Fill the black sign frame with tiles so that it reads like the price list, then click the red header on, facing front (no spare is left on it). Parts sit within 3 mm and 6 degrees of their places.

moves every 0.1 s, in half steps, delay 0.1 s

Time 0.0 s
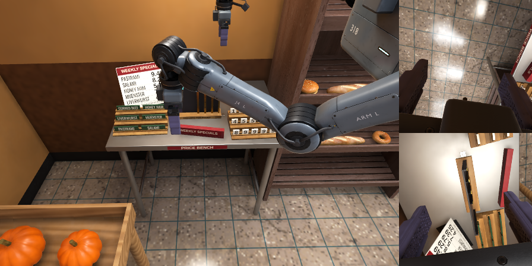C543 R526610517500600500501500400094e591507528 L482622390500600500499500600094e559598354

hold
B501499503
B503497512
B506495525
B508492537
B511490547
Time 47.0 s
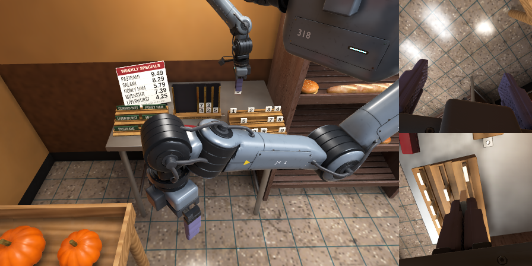C543 R544664503500600500499500600007e492539508 L487622312500600500435500576094e569598334

R418462547500502500500
R420470546
R436492537
R455512526
R477514513
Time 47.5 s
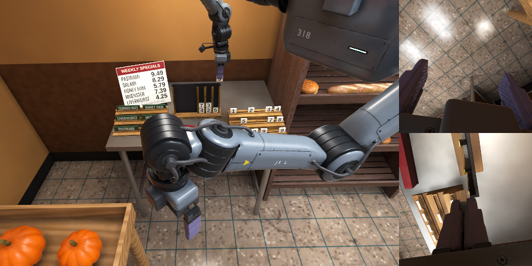C543 R523655516500600500500500600007e482525496 L487622312500600500435500576094e569598334

hold
hold
hold
hold
R501514502
R503526501
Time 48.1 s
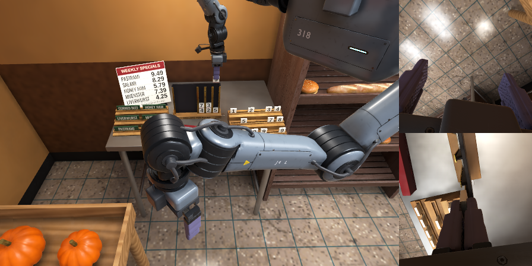C543 R520657517500600500500500600007e482525496 L487622312500600500435500576094e569598334

R503524501
R502518503
R499520503
R500522500500500500515
R502514499
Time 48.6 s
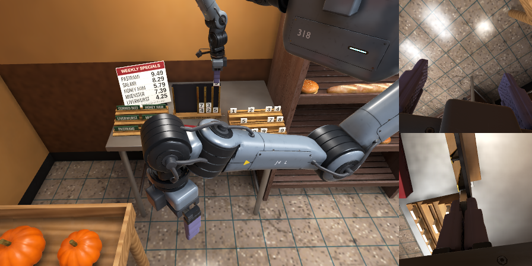C543 R520663518500600500500500600007e485530500 L487622312500600500435500576094e569598334

hold
hold
R500496500
R507476495
R518460488
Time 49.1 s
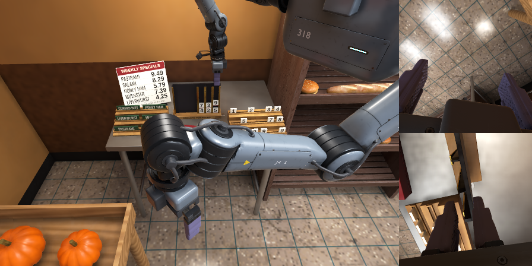C543 R520665518500600500500500600022e485531501 L487622312500600500435500576094e569598334

R539478468500498500500
R561508451
R569534445500498500500
R564548449
R560556449500498500500
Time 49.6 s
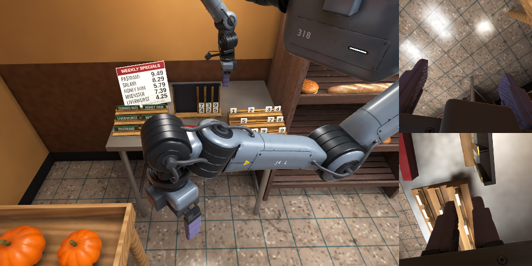C543 R533663508500600500499500600022e487533503 L487622312500600500435500576094e569598334

R558560453
R555564457500498500500
R554568458
R548572460500498500500
R544574465
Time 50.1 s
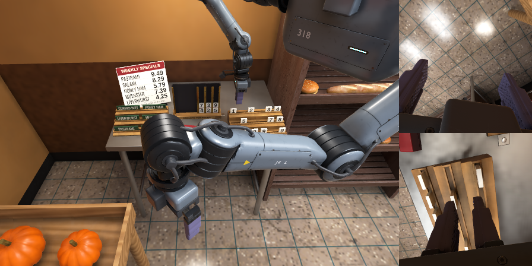C543 R549681495500600500497500600022e502553514 L487622312500600500435500576094e569598334

R529566475500498500500
R515554487
R505530497
R502508499
hold
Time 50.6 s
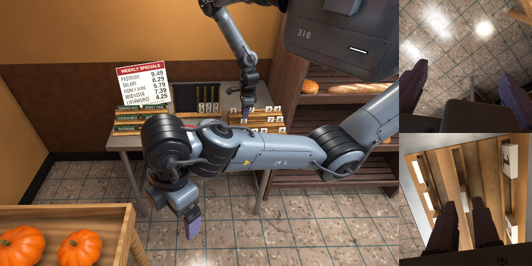C543 R556697489500600500495500600022e513568516 L487622312500600500435500576094e569598334

hold
R499514498
R499526498
R499528498
R498522501
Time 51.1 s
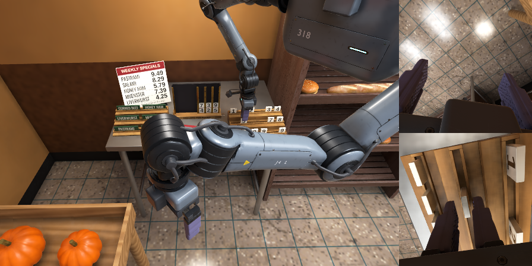C543 R555700489500600500495500600022e514570516 L487622312500600500435500576094e569598334

hold
hold
R500500500500500500478
hold
hold
hold
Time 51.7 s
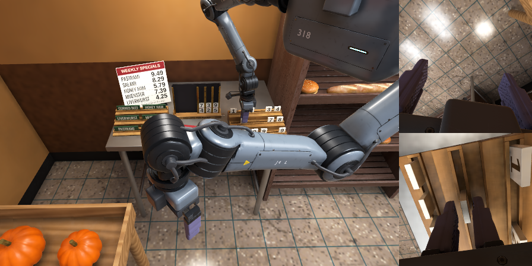C543 R555703489500600500495500600022e516572515 L487622312500600500435500576094e569598334

hold
hold
R500496500
R500468500
R497438502
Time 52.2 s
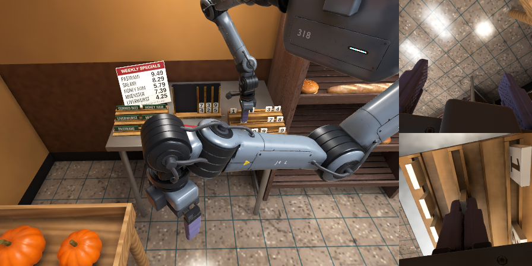C543 R555701489500600500495500600007e516572515 L487622312500600500435500576094e569598334

R482420510
R466412518
R449416528500502500500
R433426534
R426434537498502501500
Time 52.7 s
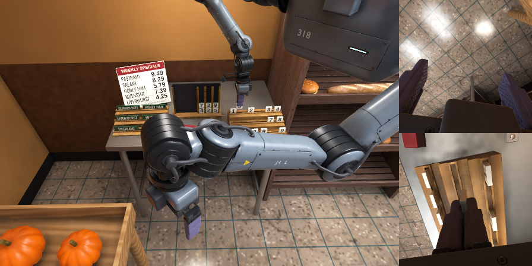C543 R546679494500600500496500600007e502553514 L487622312500600500435500576094e569598334

R422438539
R422442542500502500500
R419444544
R417448542500502500500
R416452543500502500500
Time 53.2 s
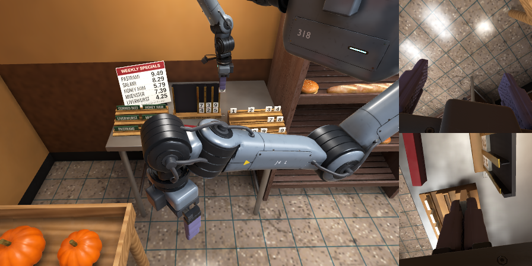C543 R524662505500600500498500600007e485530501 L487622312500600500435500576094e569598334

R412458546500502500500e472450449
R414468544500502500500
R432496535
R452518526
R476518511
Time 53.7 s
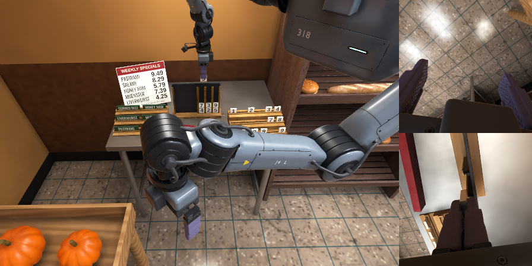C543 R503656516500600500500500600007e480519490 L487622312500600500435500576094e569598334

hold
R500500500
hold
R500502500
R500512500
R501524502
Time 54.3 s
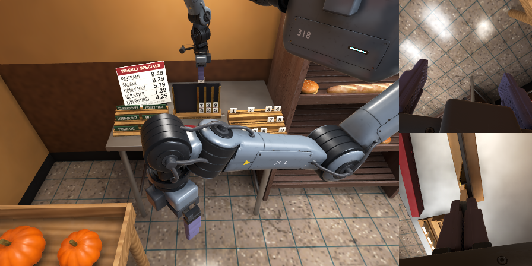C543 R501658517500600500500500600007e480520491 L487622312500600500435500576094e569598334

R501524502
R499520503
R499520503
R500520500500500500515
R500512500
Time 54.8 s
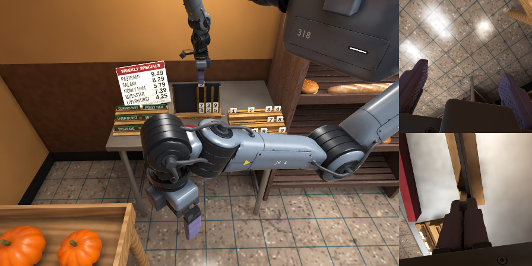C543 R501664518500600500500500600007e482524495 L487622312500600500435500576094e569598334

hold
hold
R500500500
hold
R503496501
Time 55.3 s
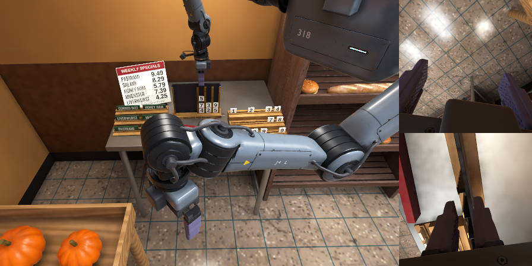C543 R501665518500600500500500600022e482525496 L487622312500600500435500576094e569598334

R515476497
R532458490
R561468482
R588488473
R601504470
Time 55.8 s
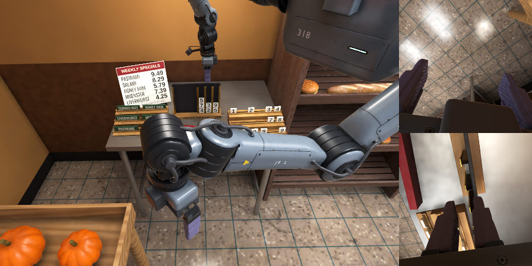C543 R511658515500600500499500600022e481522494 L487622312500600500435500576094e569598334

R601514470500498500500
R601520470
R599524471
R597530472500498500500
R596534470
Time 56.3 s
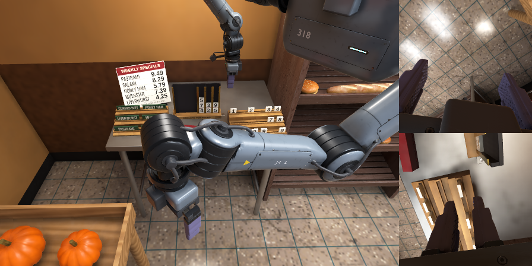C543 R539663506500600500498500600022e488534504 L487622312500600500435500576094e569598334

R596536470
R594538471500498500500
R593540473
R591544474
R588548473
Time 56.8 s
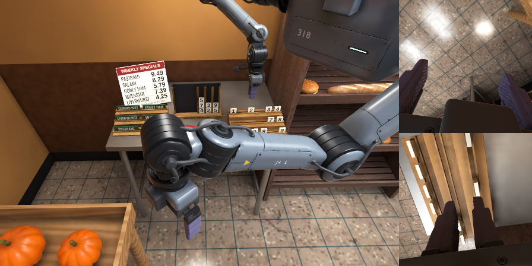C543 R566674498500600500497500600022e507555517 L487622312500600500435500576094e569598334

R587552474500498500500
R582560475
R573564476
R551564482
R529556492
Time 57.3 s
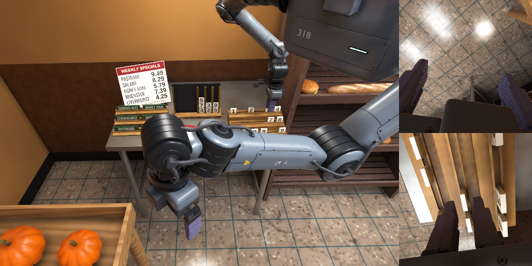C543 R588690491500600500496500600022e532575519 L487622312500600500435500576094e569598334

R511534498
hold
hold
hold
R501514502
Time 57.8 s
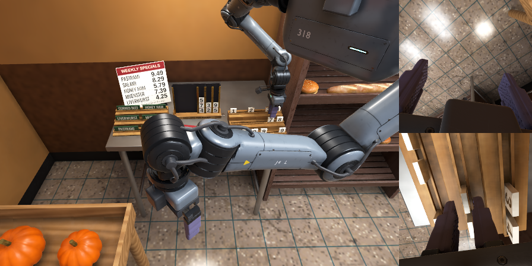C543 R590697491500600500496500600022e537580517 L487622312500600500435500576094e569598334

R503528501
R502528499
R500522500
R498512501
R500504500500498500500
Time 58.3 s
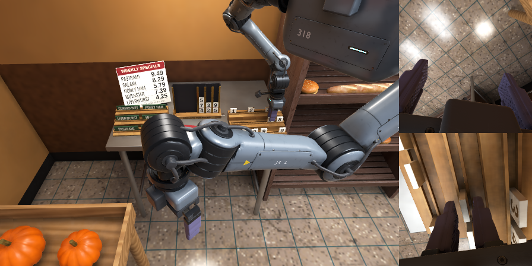C543 R591703491500600500496500600022e539583516 L487622312500600500435500576094e569598334

R500500500
R500498500500500500478
hold
R500500500
hold
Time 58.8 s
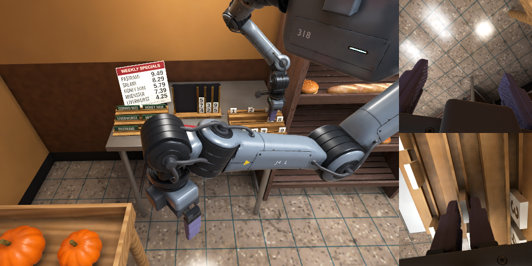C543 R591703491500600500495500600008e539583516 L487622312500600500435500576094e569598334

hold
hold
R500484500
R500456500
R489432505
R471420510
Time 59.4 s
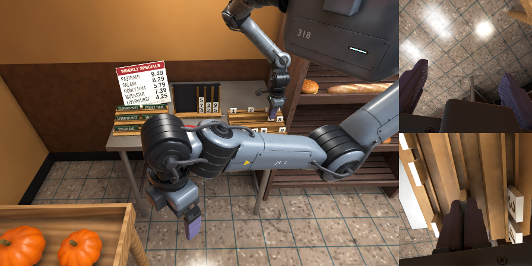C543 R591698491500600500495500600007e538581517 L487622312500600500435500576094e569598334

R451422517
R433432522498502501500
R419442527
R414446527500502500500
R413450528
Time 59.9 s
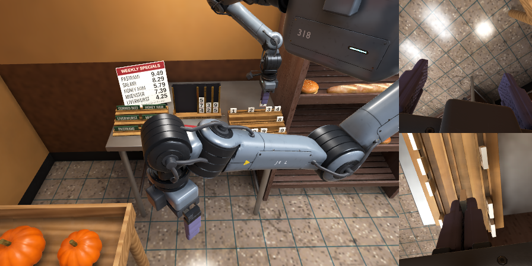C543 R576678496500600500496500600007e519564520 L487622312500600500435500576094e569598334

R413454528
R411456530500502500500
R410458528
R408462529
R409462531499502498500
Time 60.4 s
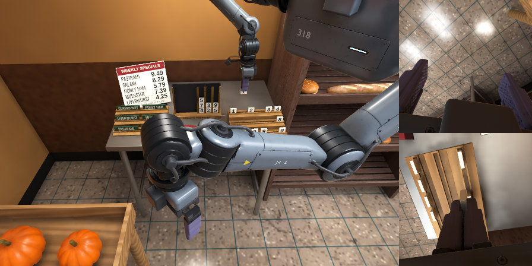C543 R551665504500600500498500600007e496544511 L487622312500600500435500576094e569598334

R409464531
R407468530500502500500e462434451
R405472531e472438456
R403478532
R416494526
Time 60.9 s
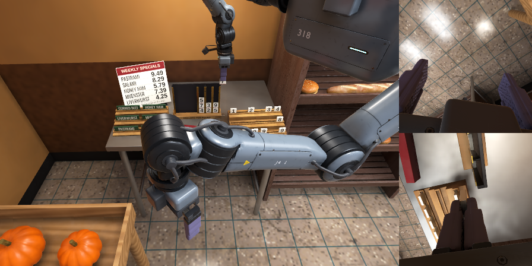C543 R525655513500600500499500600007e483525497 L487622312500600500435500576094e569598334

R439514520
R465520512
R486512505
hold
hold
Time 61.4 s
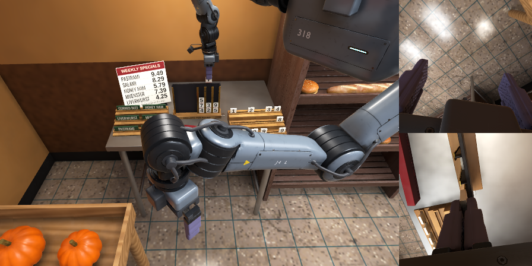C543 R511657517501600500499500600007e482522494 L487622312500600500435500576094e569598334

hold
hold
hold
R503500501
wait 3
R499512498
R499524498
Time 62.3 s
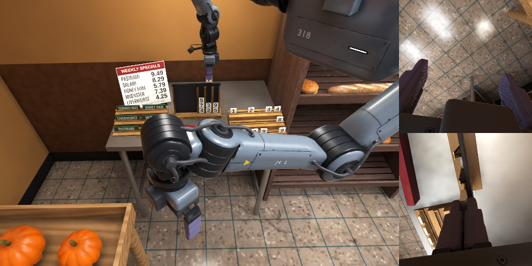C543 R511657517500600500499500600007e482522495 L487622312500600500435500576094e569598334

R498524501
R499520503
R501520502
R500520500500502500515
R500514500
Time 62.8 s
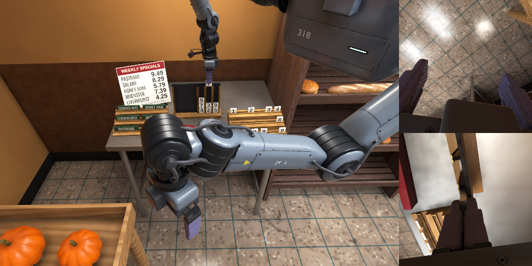C543 R511663518500600500499500600007e484526498 L487622312500600500435500576094e569598334

hold
hold
hold
hold
R502496499
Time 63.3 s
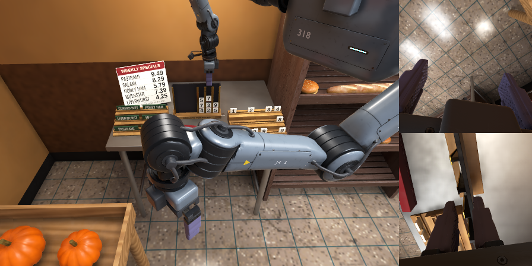C543 R511665518500600500500500600022e484527499 L487622312500600500435500576094e569598334

R510478493
R521462485
R545476467500498500500
R567504449
R578524444500498500500
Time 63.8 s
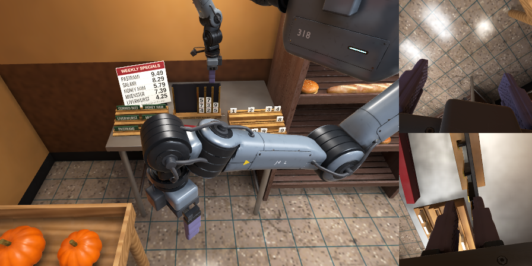C543 R516660514500600500499500600022e483524497 L487622312500600500435500576094e569598334

R575534443
R572540446
R570544447500498500500
R569548448
R568550451500498500500
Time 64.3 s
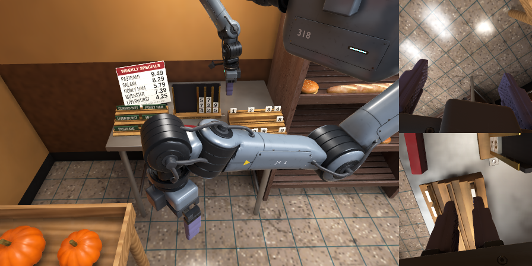C543 R537669498500600500498500600022e491539507 L487622312500600500435500576094e569598334

R568552451
R565554450
R562556453500498500500
R560560454
R560564456
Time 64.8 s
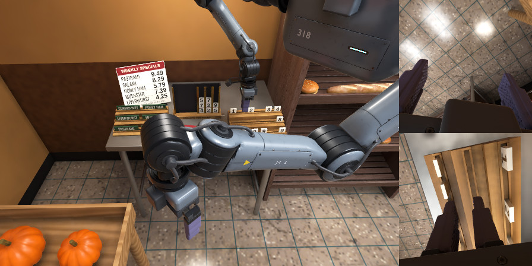C543 R555684484500600500496500600022e508561515 L487622312500600500435500576094e569598334

R555566460500498500500
R538562471
R523552484500500500500
R507530493
R502508499
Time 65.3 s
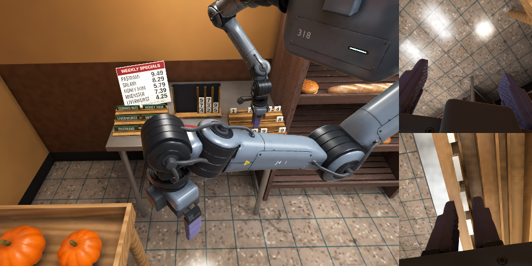C543 R568702475500600500495500600022e524580514 L487622312500600500435500576094e569598334

hold
hold
hold
hold
R501514502
R501528502
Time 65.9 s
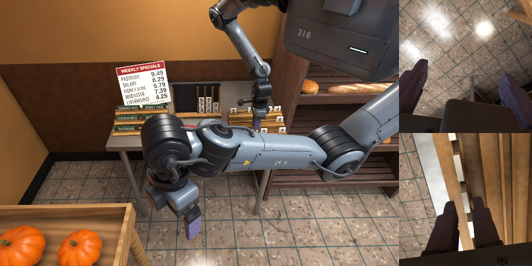C543 R568703475500600500495500600022e524581514 L487622312500600500435500576094e569598334

R500528500
R499522498
R499512498
hold
hold
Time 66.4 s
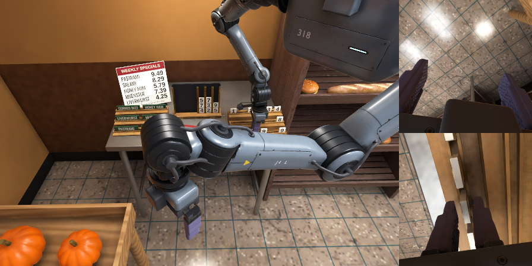C543 R568709475500600500495500600022e527584513 L487622312500600500435500576094e569598334

R500500500500500500478
hold
hold
hold
hold
hold
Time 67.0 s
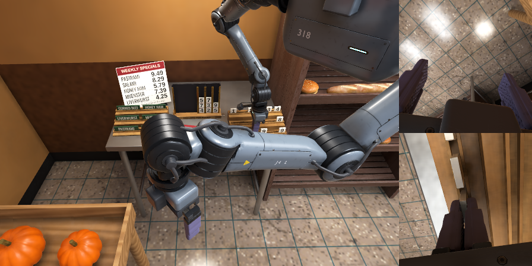C543 R568709475500600500495500600007e527584513 L487622312500600500435500576094e569598334

R501484502
R501458502
R490436510
R475426520
R462426533500502500500
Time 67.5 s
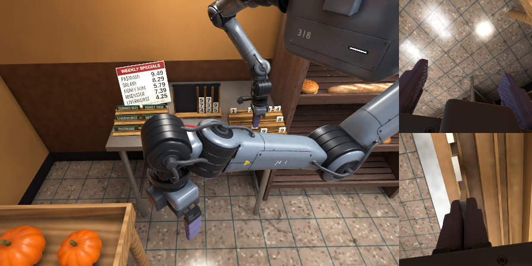C543 R567698476500600500495500600007e523579515 L487622312500600500435500576094e569598334

R452432543
R446436549
R442438550500502500500
R440440551
R441440552500502500500
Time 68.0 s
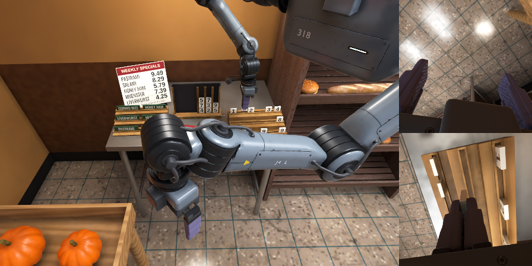C543 R552679489500600500497500600007e505558515 L487622312500600500435500576094e569598334

R441442552
R441444552500502500500
R440444554
R437446553498502501500
R436450556
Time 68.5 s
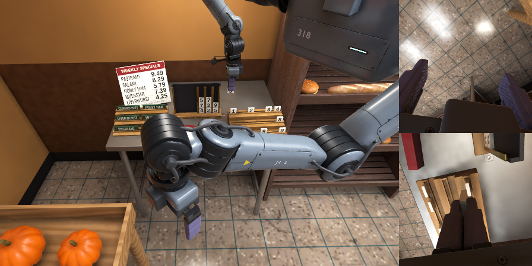C543 R535663504500600500499500600007e489536505 L487622312500600500435500576094e569598334

R436456559500502500500
R443474551
R456500538
R474512523
R490508507
